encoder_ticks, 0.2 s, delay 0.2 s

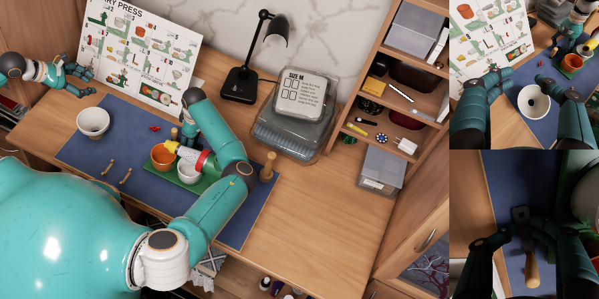R joints 87 28 -65 68 71 -86 -125, 560 -41 27, 1 0 -100, -100 -3 -1, 21, tips 0 -19 146, 12 18 147, -12 20 147. L joints 19 69 11 126 82 -58 84, 482 273 214, 59 -53 -61, -66 -75 0, 34, tips 0 26 145, 12 -25 147, -12 -25 146. Torso joints 436. Base. Camera -270 -451 1442, 51 18 -84, 45 -89 8
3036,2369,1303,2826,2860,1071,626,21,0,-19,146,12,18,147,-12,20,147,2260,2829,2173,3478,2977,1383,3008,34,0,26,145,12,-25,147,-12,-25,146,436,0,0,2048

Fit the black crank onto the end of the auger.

3040,2372,1306,2832,2862,1065,634,2,0,17,125,12,-9,133,-12,-9,133,2260,2829,2173,3478,2977,1383,3008,34,0,26,145,12,-26,147,-12,-25,147,436,0,0,2048
